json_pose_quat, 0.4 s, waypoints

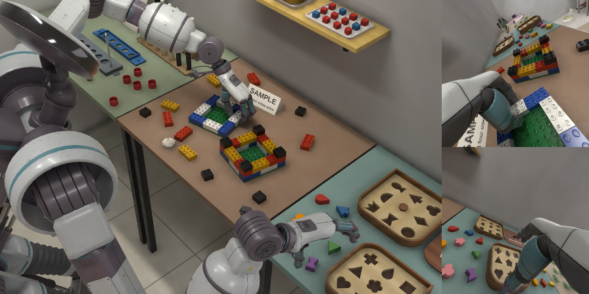R 596 -497 188, 37 -4 -93, 92 -11 38, 119, tips 21 -14 152, 30 130 154, 6 130 155. L 745 206 31, 2 0 -100, -45 89 -1, 25, tips 22 -35 153, 29 -80 154, 6 -81 154. Base. Camera 4 -1107 1281, 34 65 -68, 89 -46 -1
{"right": {"position": [0.596, -0.497, 0.188], "rotation": [0.143, 0.734, 0.652, 0.128], "gripper": 0.119, "thumb": [0.021, -0.014, 0.152], "index": [0.030, 0.130, 0.154], "middle": [0.006, 0.130, 0.155]}, "left": {"position": [0.745, 0.206, 0.031], "rotation": [0.010, -0.232, 0.973, -0.005], "gripper": 0.025, "thumb": [0.022, -0.035, 0.153], "index": [0.029, -0.080, 0.154], "middle": [0.006, -0.081, 0.154]}, "base": [0.000, 0.000, 0.000]}

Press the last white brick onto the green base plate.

{"right": {"position": [0.599, -0.497, 0.187], "rotation": [0.142, 0.734, 0.652, 0.127]}, "left": {"position": [0.745, 0.206, 0.012], "rotation": [0.006, -0.232, 0.973, -0.003], "gripper": 0.011, "thumb": [0.024, -0.059, 0.145], "index": [0.029, -0.065, 0.149], "middle": [0.006, -0.074, 0.151]}}
